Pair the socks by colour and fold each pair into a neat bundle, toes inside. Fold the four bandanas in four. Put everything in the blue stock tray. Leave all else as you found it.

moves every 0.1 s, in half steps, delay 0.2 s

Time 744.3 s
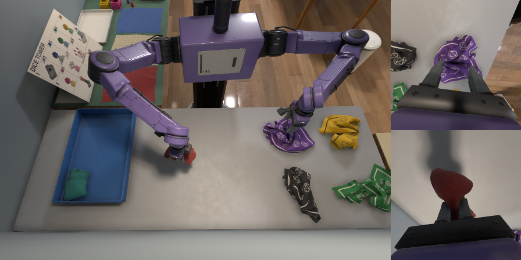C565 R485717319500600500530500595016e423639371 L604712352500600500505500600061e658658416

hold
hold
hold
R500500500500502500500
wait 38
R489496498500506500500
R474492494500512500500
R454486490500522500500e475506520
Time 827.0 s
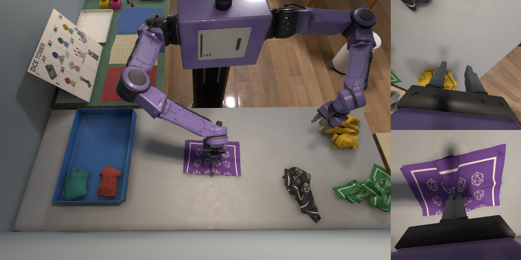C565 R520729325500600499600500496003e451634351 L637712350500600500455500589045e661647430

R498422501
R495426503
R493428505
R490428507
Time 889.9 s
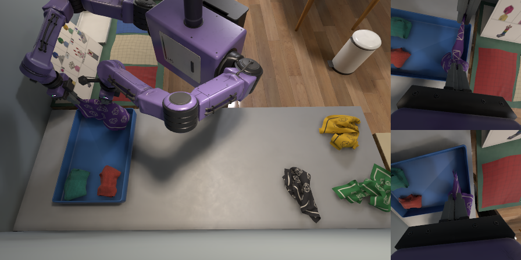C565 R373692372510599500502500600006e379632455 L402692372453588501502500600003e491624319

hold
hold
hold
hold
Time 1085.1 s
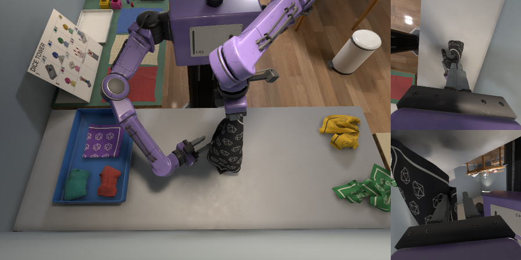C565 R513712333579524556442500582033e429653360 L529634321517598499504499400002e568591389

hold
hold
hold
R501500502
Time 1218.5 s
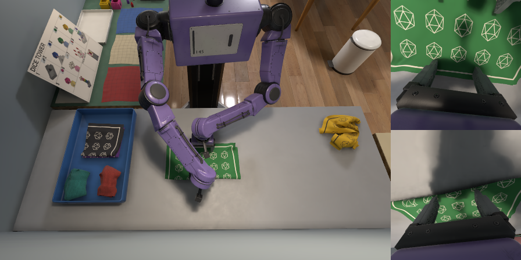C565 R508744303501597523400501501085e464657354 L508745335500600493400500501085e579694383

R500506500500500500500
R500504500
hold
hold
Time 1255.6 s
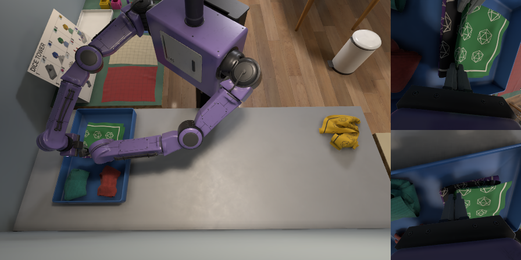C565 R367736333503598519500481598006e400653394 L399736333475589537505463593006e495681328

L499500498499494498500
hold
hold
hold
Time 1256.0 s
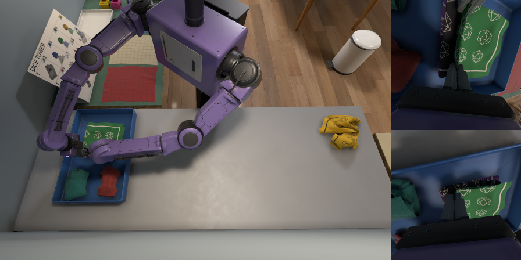C565 R367736333503598519500481598006e400653394 L399736333475590537504463593006e495681328

R501500497497500499510 L501500497498500501510
R501498494496500501508 L501498494497500499508
R500498493494500499500 L500498493496500501500
R500498490494500499507 L499498491494500499507
R499498491494500499500 L499498491493500500500
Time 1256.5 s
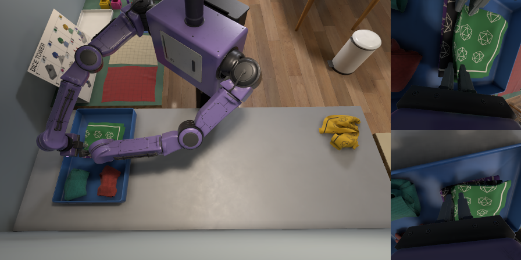C565 R367736333503598518500482598014e399653394 L399736333475590536504464593014e495681327

R500498490493500500507 L500498490493500500509
R500498490 L502498492493500500500
R500498490494500502500 L502500492
R500498493496500501500
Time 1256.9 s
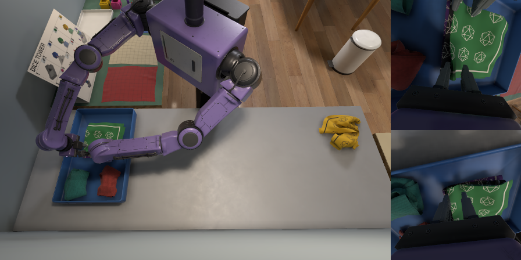C565 R367735331504599514500486599028e399652395 L399735331475591533504467594028e495681327

L499500496
hold
hold
hold
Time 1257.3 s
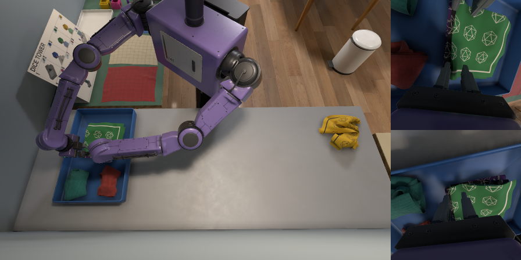C565 R367735330503599512500488599028e399652395 L399735330475592531504469595028e495680327

R500492493494500499500 L502492492491498501500
R500484483488500501503 L500484483484498501503
R499472474483500500500 L502472474476496500500
R499462471478500500500 L502462472473496499500
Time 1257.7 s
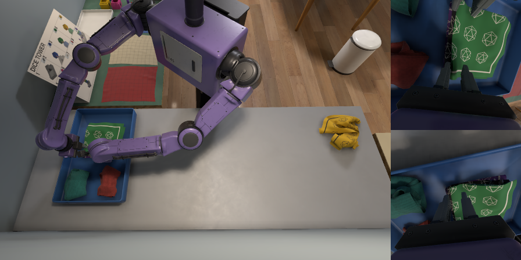C565 R367734329503599510500490600031e398651395 L399735329474593528504472596031e496680326

R500450478480500499500 L506450474474496498500e505484479
R499442488484500499503 L511444478478498496503
R503436498490500500500e472456534 L515436487482498495500
R504434502493500500500 L521434488485498496500
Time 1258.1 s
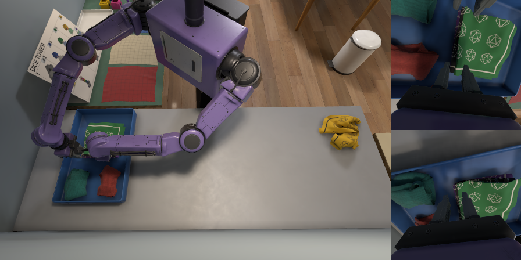C565 R367727325503600499500501600034e394644399 L399728325474596514502486599034e497678322

R506434505494500499500 L526434492489498495500
R506436508 L527436493491500494500
R506444508497500499500 L525444497495500493500
R506454508500500500503 L520454498498500494503
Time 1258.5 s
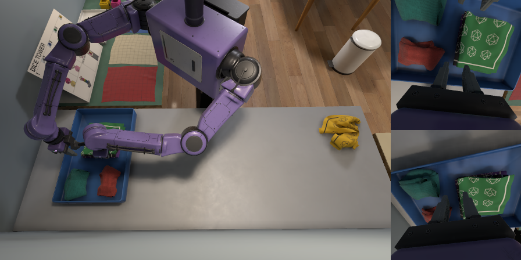C565 R367717326503600495500505600034e390637405 L403717323477597506500494600034e499673318

R503472505500500500500 L513472498499500496500
R502486503
hold
hold
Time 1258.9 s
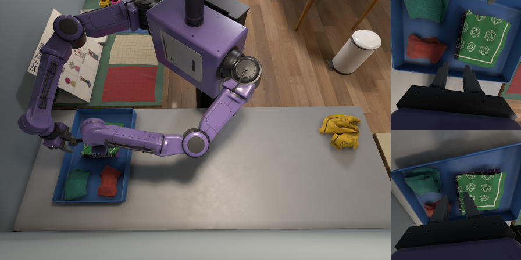C565 R368711327503600495500505600037e389633407 L406711323479598505500495600037e500670315

hold
hold
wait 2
B499500503
B497500510
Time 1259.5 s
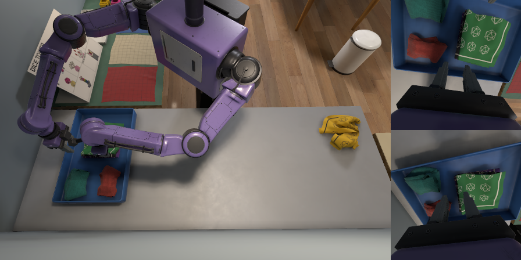C565 R368711327503600495500505600037e389633407 L406711323479598505500495600037e500670315

B494500522
R503498498 L504498499 B491500535
B487499548
B485499558
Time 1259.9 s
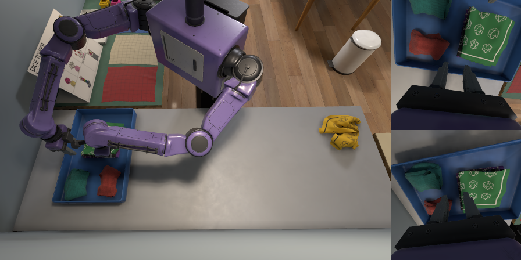C565 R374711322504600495495505600037e392633403 L412711319479598504495495600037e507670316

R506498498 B482499566
L503498501 B480499572
B478498579
R503498501 L503498501 B478498584
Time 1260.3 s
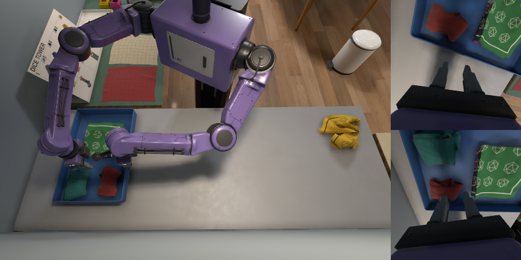C565 R398711305504600496477505597037e401633388 L435711309479598500478495597037e529670323

B477498585
B477498584
B477498583
B479498579
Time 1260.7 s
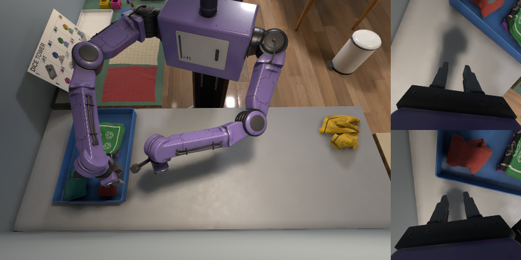C565 R433711289505600497455505589037e416633371 L469711303479598495455495589037e557670338

B480498573
B482499565
R497500499 B484499556
L496500501 B487499547
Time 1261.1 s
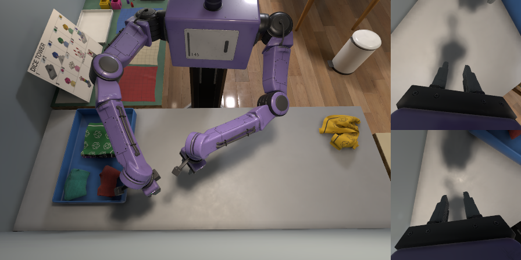C565 R467711283505600498437505578037e433633359 L499711304480598491438495578037e577670357

R496500501 B490499537
B494499524
R497502499 B497500511
R494502499 L496502498
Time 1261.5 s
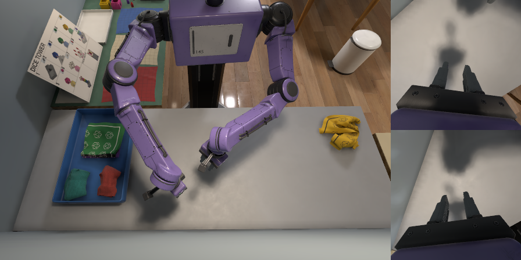C565 R484711283506600499429505570037e443633355 L514711307481598489430495571037e586670368

hold
hold
hold
L501498502
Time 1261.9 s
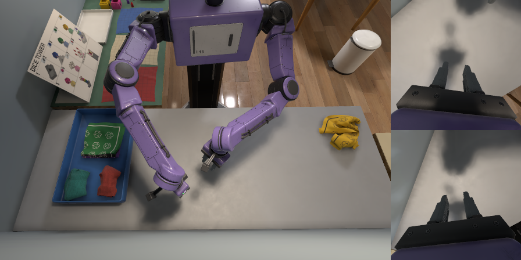C565 R484711283506600499429505570037e443633355 L514711307482598489429495570037e586670369

hold
hold
hold
L521496505501502497500
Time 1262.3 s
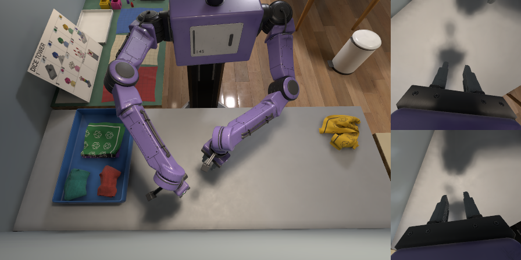C565 R484711283506600499429505570037e443633355 L514711307482598489429495570037e586670369

L544492511499504496500
L576486518499508491500
L599484526499512488500
L619482532500514486500
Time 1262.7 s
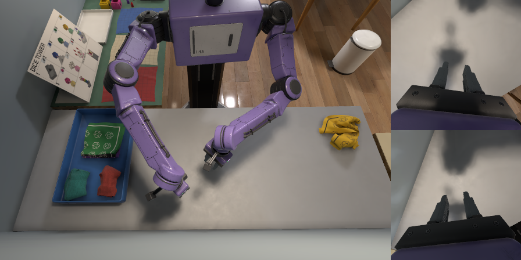C565 R484711283506600499429505570037e443633355 L519710308484598489430497572037e591670369

L632482535500516486503e607484528
L638484538501516484500e608482537
L641486538503516486500e606480544
L642488540503516486500e602476549
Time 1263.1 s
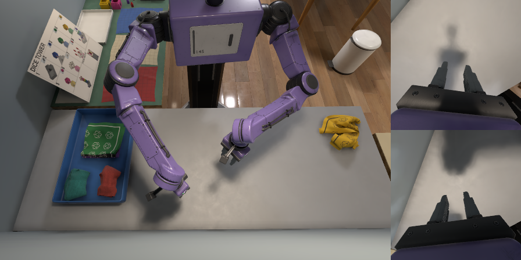C565 R484711283506600499429505570037e443633355 L539707314490599489436502577040e608667373

L641490541503516486500e599474555
L639492542504518485500e593472560
L639494542504518485500e587472566
L639496542504518485500e581474571
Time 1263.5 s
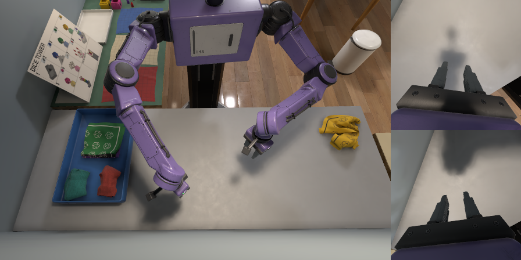C565 R484711283506600499429505570037e443633355 L562705320497599490444507583040e625663382

L637498544504516488500
L638502545504516488500
L638504545504516488500
L638508548505518487500
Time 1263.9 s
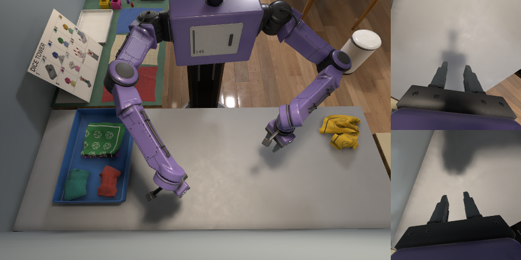C565 R484711283506600499429505570037e443633355 L584705327503600491453509588040e638659394

L637510546506518488500
L635512547506516488500
L633514549506516488500
L633516549505516489500
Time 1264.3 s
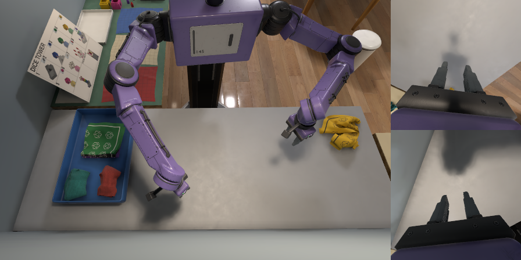C565 R484711283506600499429505570037e443633355 L606706334509599493463510592040e647654409

L635520550506516491500
L635524550506516491500
L633526551508516490500
L631528553508518490500
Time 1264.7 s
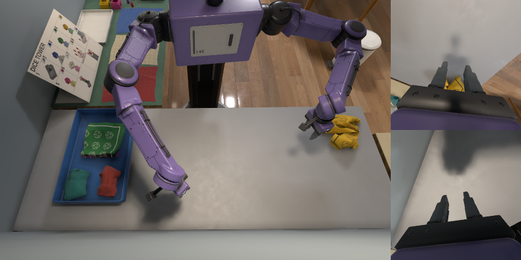C565 R484711283506600499429505570037e443633355 L628709342513599495472509596040e652649423

L631530553506518491500
L626532552507516493500
L616530548507514493500
L596526540505512494500
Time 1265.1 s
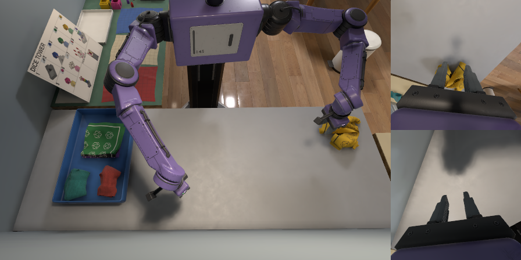C565 R484711283506600499429505570037e443633355 L650714350518598497482506598040e653646434

L576520532504510495500
L545514520
L524506510
hold
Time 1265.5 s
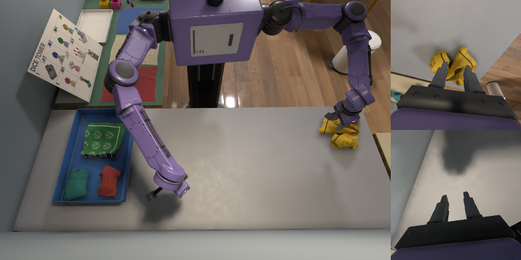C565 R485711283506600499429505570037e443633355 L664718356520598499488504599040e653645439

hold
hold
L497500492500494500500
L493500483499488503500
L488502469496480505500
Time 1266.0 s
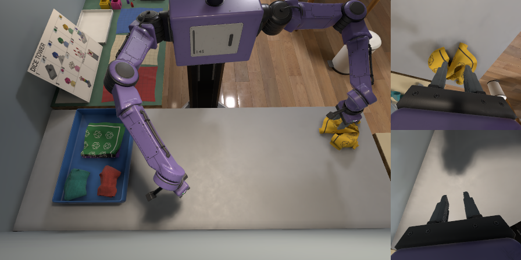C565 R484711283506600499429505570037e443633355 L665718356521598499488504599040e653645439

L487502460495472506500
L485506454495466506500
L484506453495462506500
L484510453495462506500
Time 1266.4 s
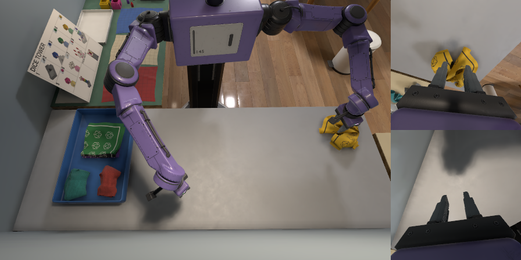C565 R484711283506600499429505570037e443633355 L663719351518598499474505596040e653647433

L486510451493462507500
L486512456495462506500
L489512459493460505500
L489514464493460505500
